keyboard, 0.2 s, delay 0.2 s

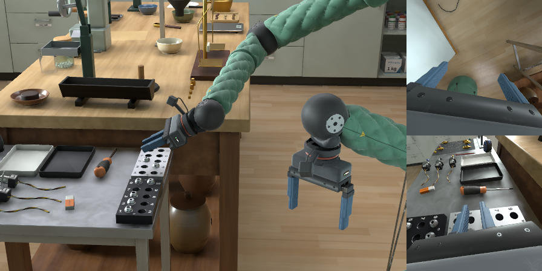R -168 710 1626, -88 47 7, 3 -10 99, 24. L 228 622 1081, 0 100 0, -73 0 69, 110. Camera 797, 0 39 92, 100 1 0

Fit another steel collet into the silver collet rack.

R> d1 f1 s10 i3 q6 l4
